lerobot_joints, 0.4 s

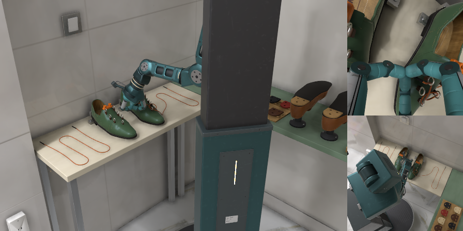R joints -44 5 83 28 -62 86, 385 304 66, 45 7 -89, 48 -86 18, 1, tips 0 -7 136, 8 5 137, -8 5 137. Torso joints 829. Base. Camera -1230 386 934, 86 -14 -49, -17 -99 -1
{"j1.pos": -44.1, "j2.pos": 5.0, "j3.pos": 83.3, "j4.pos": 27.6, "j5.pos": -61.7, "j6.pos": 86.2, "grip.pos": 1, "thumb_x.pos": 0.0, "thumb_y.pos": -7.5, "thumb_z.pos": 135.6, "index_x.pos": 8.1, "index_y.pos": 4.7, "index_z.pos": 136.6, "middle_x.pos": -8.2, "middle_y.pos": 4.7, "middle_z.pos": 136.5, "t1.pos": 828.7, "forward.pos": 0.0, "left.pos": 0.0, "turn_left.pos": 0.0}

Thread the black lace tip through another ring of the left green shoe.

{"j1.pos": -38.4, "j2.pos": 4.8, "j3.pos": 81.9, "j4.pos": 41.8, "j5.pos": -84.1, "j6.pos": 60.8, "grip.pos": 0, "thumb_x.pos": 0.0, "thumb_y.pos": -7.2, "thumb_z.pos": 134.3, "index_x.pos": 5.1, "index_y.pos": 3.7, "index_z.pos": 134.5, "middle_x.pos": -5.8, "middle_y.pos": 3.5, "middle_z.pos": 134.5, "t1.pos": 828.7, "forward.pos": 0.0, "left.pos": 0.0, "turn_left.pos": 0.0}
